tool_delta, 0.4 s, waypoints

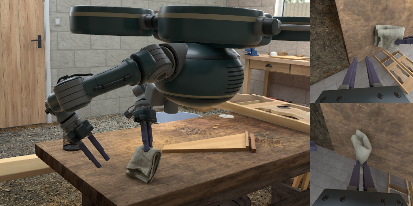R -7 430 1267, 14 84 -52, 72 28 64, 7. L -154 434 1141, 62 79 0, 64 -50 58, 25. Camera 1253, 1 20 98, 100 -4 0

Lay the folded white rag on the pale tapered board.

R492531434508504515493 L500500500
